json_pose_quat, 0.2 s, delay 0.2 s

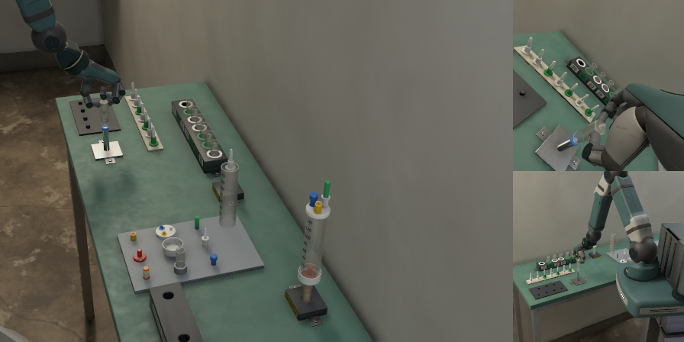R 284 -405 129, 0 0 -100, 46 -89 0, 7, tips 18 31 106, 18 62 108, 6 45 63. Base. Camera -1209 -820 980, 83 2 -56, 6 -100 6
{"arm": {"position": [0.284, -0.405, 0.129], "rotation": [0.001, 0.972, 0.236, -0.001], "gripper": 0.007, "thumb": [0.018, 0.031, 0.106], "index": [0.018, 0.062, 0.108], "middle": [0.006, 0.045, 0.063]}, "base": [0.000, 0.000, 0.000]}

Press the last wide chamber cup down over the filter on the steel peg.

{"arm": {"position": [0.283, -0.405, 0.113], "rotation": [-0.001, 0.971, 0.240, -0.005], "gripper": 0.000, "thumb": [0.019, 0.045, 0.099], "index": [0.021, 0.047, 0.100]}}
